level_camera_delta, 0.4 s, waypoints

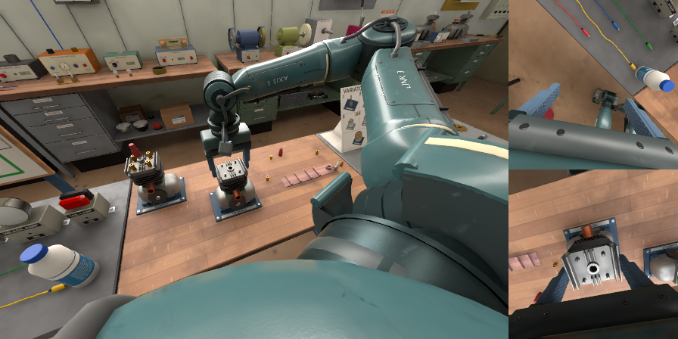R -67 339 346, 0 100 1, -93 0 -36, 82. L -532 238 -56, 0 100 0, 61 0 79, 110. Base. Head -40 45. Camera 497, 0 71 71, 100 0 0

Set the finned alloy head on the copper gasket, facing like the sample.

R500502501500500499510 L500500500 B500500500
